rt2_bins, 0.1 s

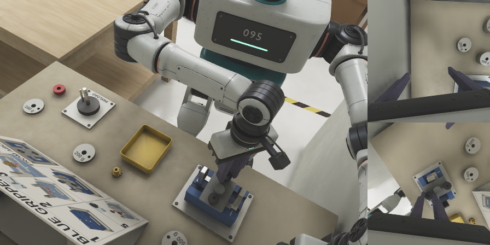R 452 55 98, -1 0 -100, 66 -75 -1, 24. L 626 241 99, 0 0 -100, 0 -100 0, 128. Camera 811 6 702, -60 -13 -79, -34 93 10

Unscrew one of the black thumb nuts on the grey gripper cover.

0 128 128 128 128 128 128 176 128 128 128 128 128 128 0
